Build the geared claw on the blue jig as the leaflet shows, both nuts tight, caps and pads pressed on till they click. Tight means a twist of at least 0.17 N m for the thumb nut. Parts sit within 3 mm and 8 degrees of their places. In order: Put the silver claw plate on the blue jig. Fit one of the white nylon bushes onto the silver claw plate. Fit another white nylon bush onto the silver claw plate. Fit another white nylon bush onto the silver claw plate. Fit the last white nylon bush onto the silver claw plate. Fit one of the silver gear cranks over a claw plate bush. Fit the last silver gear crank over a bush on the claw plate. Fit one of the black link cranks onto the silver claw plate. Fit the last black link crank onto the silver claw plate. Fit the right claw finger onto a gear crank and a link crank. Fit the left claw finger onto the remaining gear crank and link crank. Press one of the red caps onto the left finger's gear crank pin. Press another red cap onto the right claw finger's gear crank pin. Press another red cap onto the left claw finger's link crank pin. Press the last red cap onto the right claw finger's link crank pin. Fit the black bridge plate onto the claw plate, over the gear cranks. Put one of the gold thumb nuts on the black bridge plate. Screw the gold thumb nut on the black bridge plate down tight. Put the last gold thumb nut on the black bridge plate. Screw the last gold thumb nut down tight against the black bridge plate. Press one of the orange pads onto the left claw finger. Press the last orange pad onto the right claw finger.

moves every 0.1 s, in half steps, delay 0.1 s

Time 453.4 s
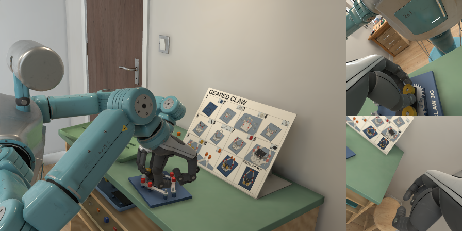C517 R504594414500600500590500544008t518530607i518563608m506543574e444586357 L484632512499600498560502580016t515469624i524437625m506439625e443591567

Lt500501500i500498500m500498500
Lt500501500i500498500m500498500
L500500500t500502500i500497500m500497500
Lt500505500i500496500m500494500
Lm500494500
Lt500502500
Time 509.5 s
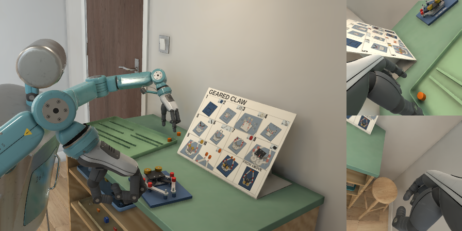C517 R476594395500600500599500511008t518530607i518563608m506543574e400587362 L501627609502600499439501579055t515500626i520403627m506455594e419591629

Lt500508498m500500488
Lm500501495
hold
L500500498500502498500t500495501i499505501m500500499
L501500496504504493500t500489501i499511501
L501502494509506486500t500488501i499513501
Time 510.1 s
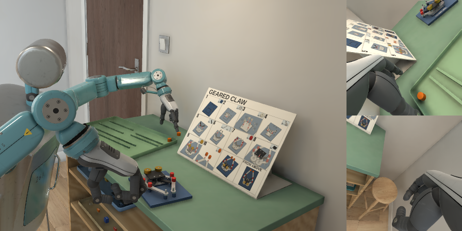C517 R476594395500600500599500511008t518530607i518563608m506543574e400587362 L501627609502600500440502580069t515511623i515397625m506457574e419591629

L499502494513510478500t500487500i500509499
L499506494516512475500t500488500i500509499
L497508493518514473500t500488500i500511500
L497510495518514475500t500487500i500513500
L497510497515512477500t500489500i500512500
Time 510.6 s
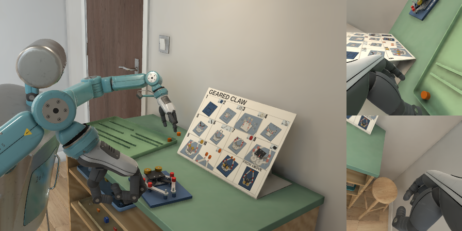C517 R476594395500600500599500511008t518530607i518563608m506543574e400587362 L502628607521597511447502585040t515491624i515415625m506456574e412593630

L498512500512508482500t500490500i500511500
L498516500509506488500t500491500i500505500
L498514500506504493500t500498500i500505500
Lt500497500
Lt501497499i501506499
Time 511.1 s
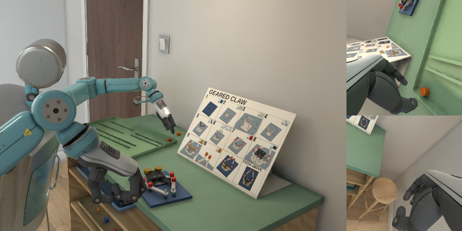C517 R476594395500600500599500511008t518530607i518563608m506543574e400587362 L502631607536592519454500589019t515477624i515429625m506456574e407594631

Lt501485496i502515496m500500497
Lt500498500i500502500m500500499
L500502500t499503501i499495501m500500501
L500516500
L500530500t500503501
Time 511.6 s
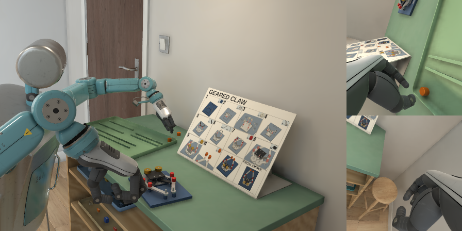C517 R476594395500600500599500511008t518530607i518563608m506543574e400587362 L502631607536591519454500589011t515472624i516436625m506456573e407594632

L498538500
L498540500
L500532500
L500524500
L500514500
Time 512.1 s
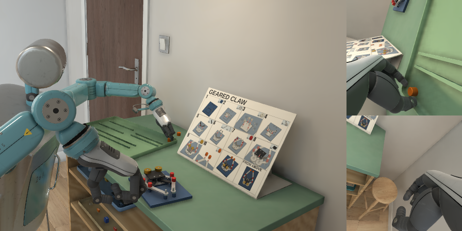C517 R476594395500600500599500511008t518530607i518563608m506543574e400587362 L502640607536591519454500589016t515475625i515432625m506456575e406595632

hold
hold
Lt500493500i500504500
hold
L502500500i500504500
Lt501494499i500504500
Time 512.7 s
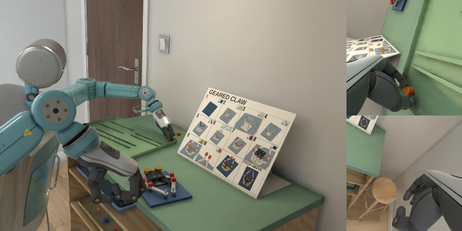C517 R476594395500600500599500511008t518530607i518563608m506543574e400587362 L502642607536591519454500589011t514471625i515434625m506456574e406595632

Lt501494499i500504500
Lt501495500i501504500
Lt500499499i500502499
L500498500t501494498i501507498m500500498
L500486500t502489496i502512496m500500497
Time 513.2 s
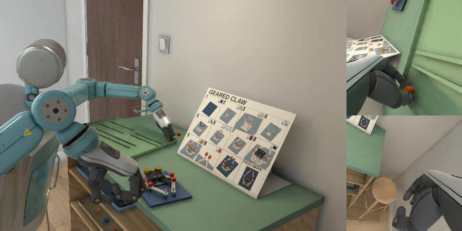C517 R476594395500600500599500511008t518530607i518563608m506543574e400587362 L502641607536591519454500589005t515466625i516437626m506456574e406595632

L500470500t502487496i502513496m500500497
L498454500t502487496m500500497
L500442500m500500497
L500442500m500500497
L500452500m500500497
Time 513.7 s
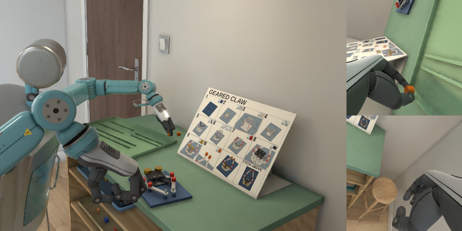C517 R476594395500600500599500511008t518530607i518563608m506543574e400587362 L502633607536591519454500589003t515466624i516439625m506456570e406594632

L500472500
Lm500500497
hold
L500500500m500500497
hold
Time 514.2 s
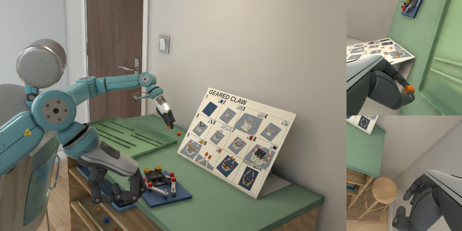C517 R476594395500600500599500511008t518530607i518563608m506543574e400587362 L502626607536591519454500589003t515466624i516439625m507456566e407594631

L500494490500498500500m500499498
L502486472500496500500
L502482445500494500500
L503486421498492500500
L503492402498492500500
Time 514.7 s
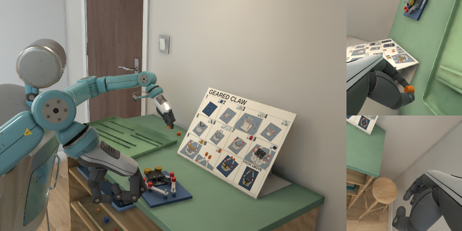C517 R476594395500600500599500511008t518530607i518563608m506543574e400587362 L502623599535592520451500587004t515466624i516439625m507455563e409593631

L504496392498492500500e541486493
L503498388498490500500e548482486
L503498386498490500500
L503500386498490500500
L503500386498490500500
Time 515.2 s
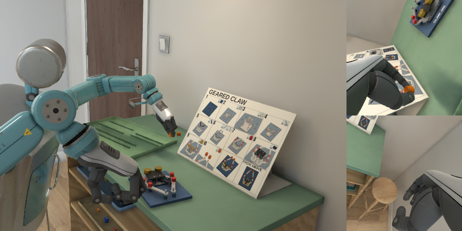C517 R476594395500600500599500511008t518530607i518563608m506543574e400586362 L503623571534592522444501583003t515466624i516439625m507455563e420590628

L503500388498490500500
L503500386498490500500e584472447
L503500386498490500500e583470439
L503500386498490500500e584472427
L503500388498490500500
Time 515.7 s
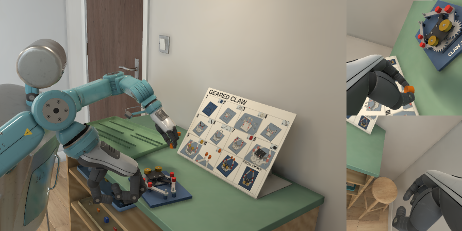C517 R476594395500600500599500511008t518530607i518563608m506543574e400587362 L504622541532592524436502577003t515466624i516439625m507455563e441584616

L503500388498490500500
L503500386498490500500
L503500386498490500500e563482393
L503502386500490500500e552478389
L505506388500490500500
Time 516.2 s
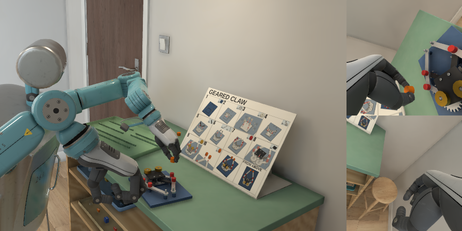C517 R476594395500600500599500511008t518530607i518563608m506543574e400587362 L504623511529592526429502571003t515466624i516439625m507455563e460579591

L503512394498490498500
L503522404498492498500
L502528429498494498500
L500536463498496500500
L501532488
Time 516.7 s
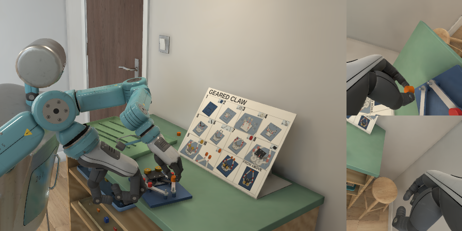C517 R476594395500600500599500511008t518530607i518563608m506543574e400586362 L505628488527592528424503565003t515466624i516439625m507455563e469579565

L500518498500500500500
hold
hold
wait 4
L502500502
L502502502e500494502
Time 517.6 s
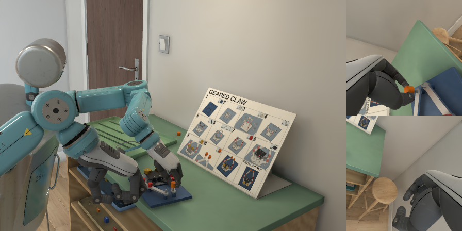C517 R476594395500600500599500511008t518530607i518563608m506543574e400586362 L505631487527592528424503565003t515466624i516439625m507455563e469582563

L500504502
L500508500
L500510500
L500508500
hold
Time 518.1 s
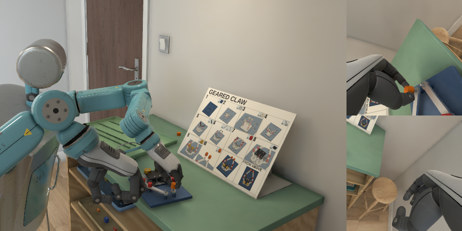C517 R476594395500600500599500511008t518530607i518563608m506543574e400587362 L505632488527592528424503565003t515466624i516439625m507455563e469581563

hold
hold
L500504500t502480493i503518493
L500508500t503478491i504521491
L500508500t503477491i504522491m500500499
L500506500
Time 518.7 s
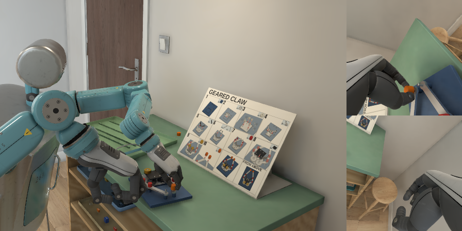C517 R476594395500600500599500511008t518530607i518563608m506543574e400587362 L505633488527592528424503565003t515465624i516439625m507455563e469582563

L500508500
L500508500
L500510500
L500510500
L500510500t507478491
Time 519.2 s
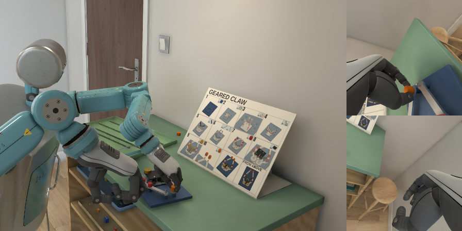C517 R476594395500600500599500511008t518530607i518563608m506543574e400587362 L505635488528592528424503565002t512464624i518440625m507455563e470583563

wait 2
L500506502
L500504502t508477491
L500502500
L500502500
L500502500
hold
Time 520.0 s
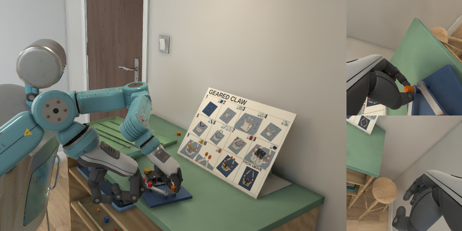C517 R476594395500600500599500511008t518530607i518563608m506543574e400587362 L505635488528592528424503565002t514465624i518440625m507455563e470583563

hold
Lt504488496i500511496
L500500500t499500500i500501500
Lt500501500i500499500
Lt500501500i500498500
Lt501501500
Lt501502500i501498500
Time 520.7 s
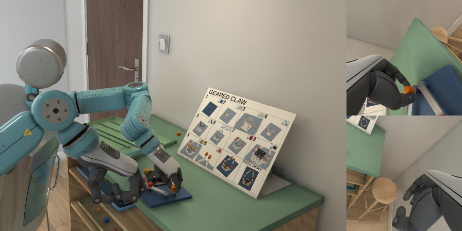C517 R476594395500600500599500511008t518530607i518563608m506543574e400587362 L505635488527592528424503565006t513467624i518438625m507455563e470583563

Lt501504500i501496500
hold
Lt500504500i498498500m500501505
Lt500503500i497499500m500501506
L500490500t501502500m500500506
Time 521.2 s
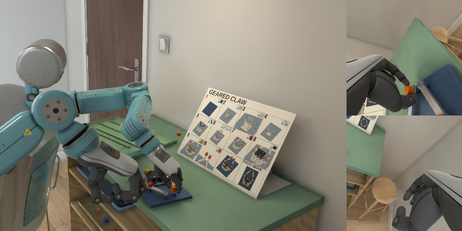C517 R476594395500600500599500511008t518530607i518563608m506543574e400587362 L505635488527592528424503565011t514471624i519434625m507455563e470583563

L500474500m500500506
L500464500i499499500m500500505
L500464500500500498500m500500502
L500472500m500500502
hold
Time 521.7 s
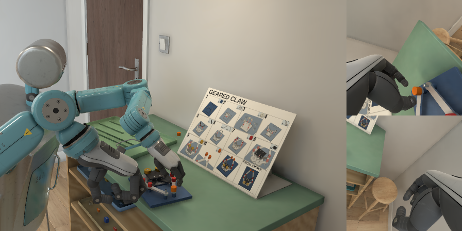C517 R476594395500600500599500511008t518530607i518563608m506543574e400587362 L505629488528592528424503565014t515473624i516433625m507456572e469580563

hold
hold
Lt500502501i500498501m499500502
Lt500510502i500489502m499499510
Lt500523502i502479502m498489533
Lt500532499i505472500m498459547
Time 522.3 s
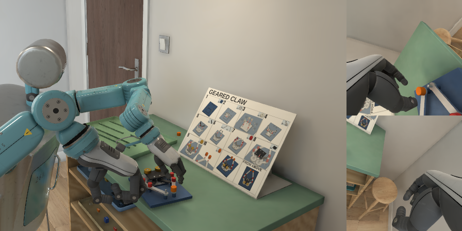C517 R476594395500600500599500511008t518530607i518563608m506543574e400587362 L505627488528592528424503565023t515479626i515425627m506456580e469579563

Lt500529497i507474498m499446539
Li506483497m502452518
Lm502472502
Li502497499
hold
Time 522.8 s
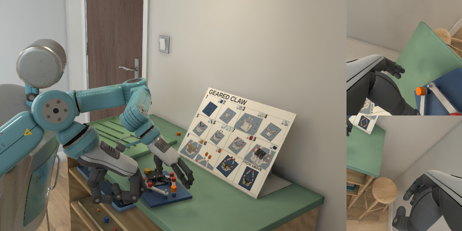C517 R476594395500600500599500511008t518530607i518563608m506543574e400587362 L505627488528592528424503565096t515512623i523395624m506397626e469579563

hold
L496490520498498502500t500490501i500505501m501506500e495490521
L492482543496494501500t500485501i500511501m501512500e490484543
L486482571494492501500t500485501i500514501m500513500
L482488590491490502500t500488500i500512500m500512500
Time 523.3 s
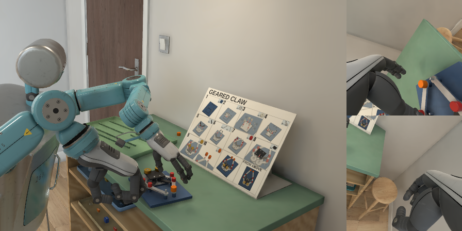C517 R476594395501600500599499511008t518530607i518563608m506543574e400586362 L504625493527592527422505563083t515501624i524403626m507403625e468578567

L480494606491488504500t500487500i500511500m500512500
L481496613491486504500t500487500i500511500m500512500e459508610
L482498615491486504500t500488500i500511500m500512500e449510609
L482500617491486504500t500490500i500511500m500512500e437512609
L486500616491486504500t500491500i500512500m500512500
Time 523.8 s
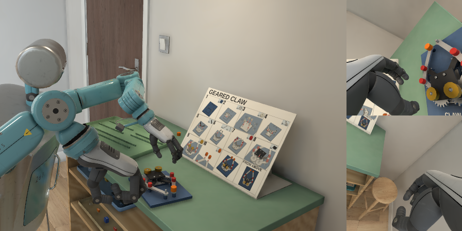C517 R476595395500600500599500511008t518530607i518563608m506543574e400587362 L499623521522595521416508553046t515482624i524421626m507422625e459579594

L488498616493486505500t501498500i500503500m500502500
L492500617493486505500t502484496i499509498m500507498
L497500616493484505500t500498500i500504500m500503500
L499500616493484505500t500493498i500506499m500505499
L502500617493486505500t501482494i499511497m499511497
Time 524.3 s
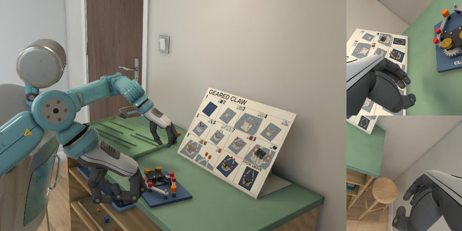C517 R476594395500600500599500511008t518530607i518563608m506543574e400587362 L496623552517597516409509541023t516471623i523433625m507432625e438586618

L509500617491486504500t500499500i500501500m500501500
L513500616490486506500t499508503i501496502m500497502
L517500617492486506500t499514504i501493502
L519500615493486505500
L522500613493484505500
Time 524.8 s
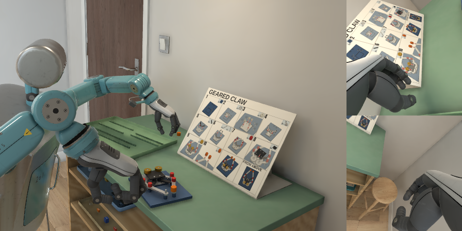C517 R476594395500600500599500511008t518530607i518563608m506543574e400587362 L499623582510599510405507529025t515473624i524433625m506433625e417591629

L526500614495484505500
L528500613495486505500
L530502613493486505500
L532504612493486505500
L535510608495486505500e521494497
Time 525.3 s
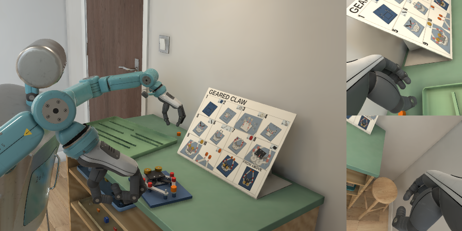C517 R476594395500600500599500511008t518530607i518563608m506543574e400587362 L506624612505600504401504516027t515474624i524432625m506433625e411593631

L533518600497486505500e528490494
L528526586497486503500
L518534557497490503500
L510538529
L504524509500498500500
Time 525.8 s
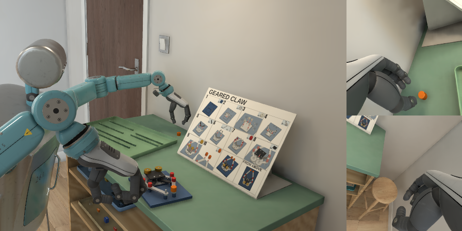C517 R476594395500600500599500511008t518530607i518563608m506543574e400587362 L513630632500600499400500505027t515474624i524432625m506433625e418592629

L502510502
hold
hold
hold
L500512490
L500526482502498500500
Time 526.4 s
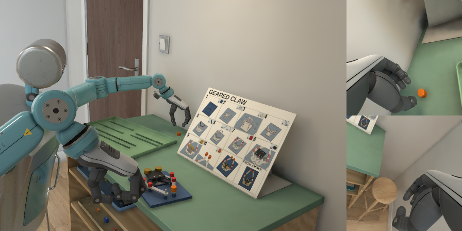C517 R476594395500600500599500511008t518530607i518563608m506543574e400587362 L513632633500600500400500505027t515474624i524432625m506433625e418592629

L499538485
L497540493
L498534498
L500526498
L500514498
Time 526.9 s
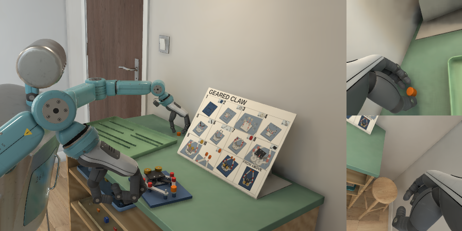C517 R476594395500600500599500511008t518530607i518563608m506543574e400587362 L513641631500600500400500504027t515474624i524432625m506433625e417594629

hold
L500500500
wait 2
Lt500495500i500505500m500505500
hold
Lt500495500i500505500m500506500
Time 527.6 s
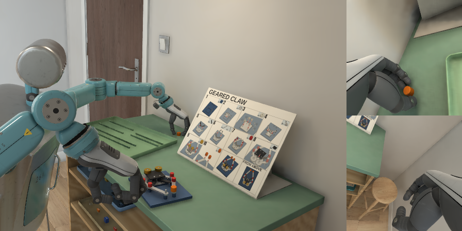C517 R476594395500600500599500511008t518530607i518563608m506543574e400587362 L513642630500600500400500504025t515473624i524433625m506433626e417595629

Lt500496500i500505500m500506500
Lt500496500i500505500m500506500
Lt500496500i500505500m500506500
Lt500501500i500505500m500501499
Lt500498500i500501500m500502499
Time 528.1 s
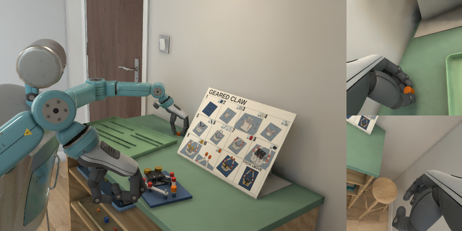C517 R476594395500600500599500511008t518530607i518563608m506543574e400587362 L513642630500600500400500504011t515468625i524441626m506442626e417595629

Lt500491497i499503498m500505497
Lt501483495i498505498m500507497
Lt501485495
Lt501487496
Lm499507497
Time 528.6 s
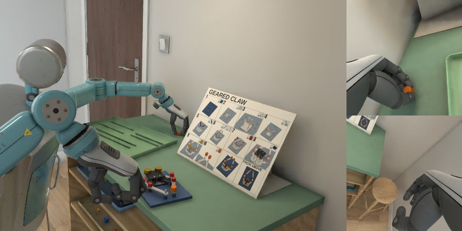C517 R476594395500600500599500511008t518530607i518563608m506543574e400587362 L513642630500600500400500504009t516466624i524442626m507442625e417595629

Li499506497
Lt500488496
L500498500
L500484500
L500468500
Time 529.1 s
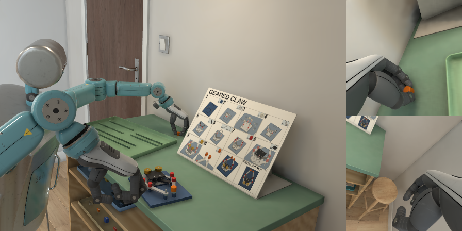C517 R476594395500600500599500511008t518530607i518563608m506543574e400587362 L513642630500600500400500504008t516466624i524442625m506443625e417595629

L500450500
L500438500
L500438500
L500448500
L500470500
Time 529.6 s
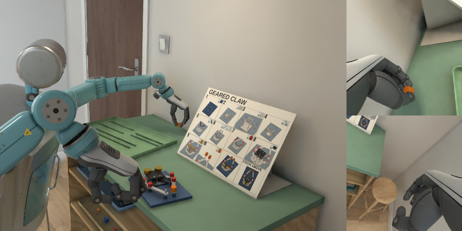C517 R476594395500600500599500511008t518530607i518563608m506543574e400587362 L513630630500600500400500504008t516466624i524442625m506443625e418592629

hold
hold
hold
L496492483500506502500
L488484462500512502500
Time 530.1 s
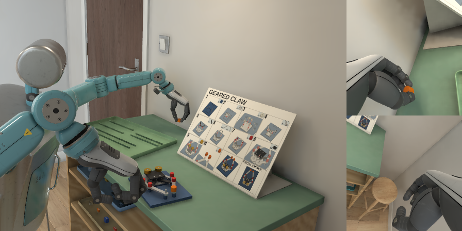C517 R476594395500600500599500511008t518530607i518563608m506543574e400587362 L513626630500600500400500504008t516466624i524442625m506443625e418592629

L479482440500516500500
L470488422500520500500
L465494408500524500500t499488496m500507497
L465496400498526500500t500486495i499507498m500508496
L465498398498526502500t500484495i499508498m500509496
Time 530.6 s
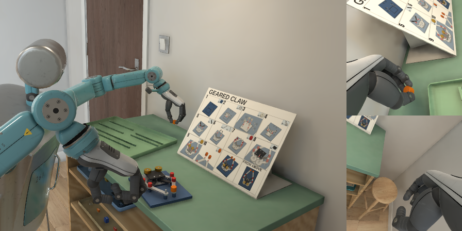C517 R476594395500600500599500511008t518530607i518563608m506543574e400587362 L506622611500600501402500522008t515466624i524442625m506442625e415592630

L468500395500528502500t500483494
L471500393500528502500i498508497e510490500
L473500393498528500500
L477498394498528500500
L478502395500528502500
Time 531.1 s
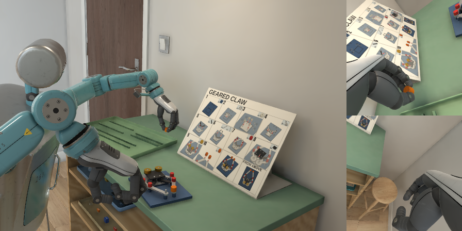C517 R476594395500600500599500511008t518530607i518563608m506543574e400586362 L498622584500600501411500545008t515465624i524443625m507442625e415591630

L481502393498528502500
L483500392498528500500t501485495i498507498
L487500393498528500500t501487496i499506498m499508497e552482477
L491500392500528502500t501489496i499505498m499507497
L496500390500526502500
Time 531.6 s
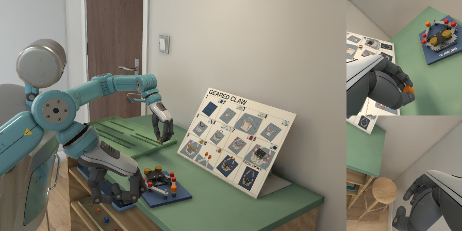C517 R476594395500600500599500511008t518530607i518563608m506543574e400586362 L494622555500600500425500566008t515466624i524442625m506442626e427588625

L498500391500526500500
L502500392498528500500
L506500393498528500500e568484442
L508500391498528500500
L510498392498526500500t501487496
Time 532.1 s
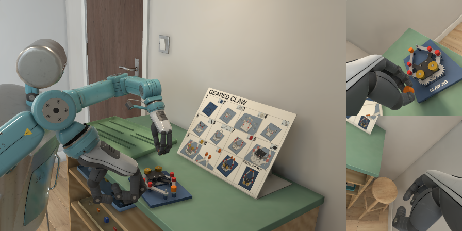C517 R476594395500600500599500511008t518530607i518563608m506543574e400587362 L494622527499600501443499582008t515466624i524442625m506443626e446584612

L512500392498526500500t501488497
L514502392500526500500
L516506393500526500500t501487496i498506498m500508496e551496411
L515508395498526498500t501485495i498507498m500509496
L515516407498524498500t501483494i498508498
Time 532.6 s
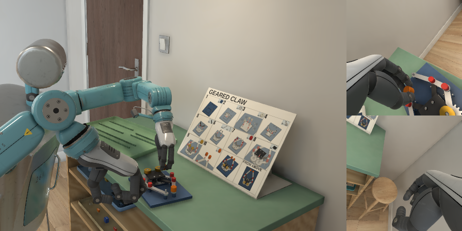C517 R476594395500600500599500511008t518530607i518563608m506543574e400587362 L497623498499600501465499594008t516466624i524442625m506443625e462583589

L514526421498522500500i498508497
L509534451498514500500
L505536479498508498500
L501522496t500486495i499507497m499508496
L500510500t500489496i499505498m499507497
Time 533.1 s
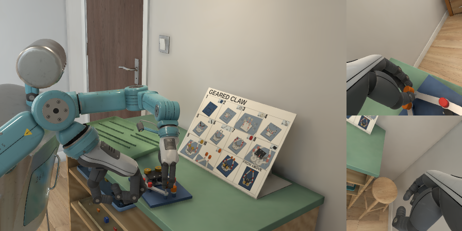C517 R476594395500600500599500511008t518530607i518563608m506543574e400587362 L500630484500600500479500598008t516466624i524442625m507443626e468588574

hold
hold
hold
hold
L500502500
L500508500
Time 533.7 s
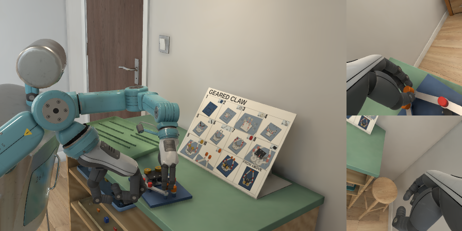C517 R476594395500600500599500511008t518530607i518563608m506543574e400587362 L500631484500600500479500598008t516466624i524442625m506443625e469589574

L500512500
hold
hold
hold
L500504500t500485495i499507498m500508496
L500508500t500484495m500509496
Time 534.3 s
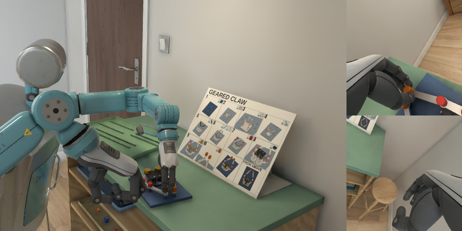C517 R476594395500600500599500511008t518530607i518563608m506543574e400587362 L500632484500600500478500598008t516466624i524442625m506443625e469589574

L500508500i499508498
L500508500
L500508500
L500508500
L500508500
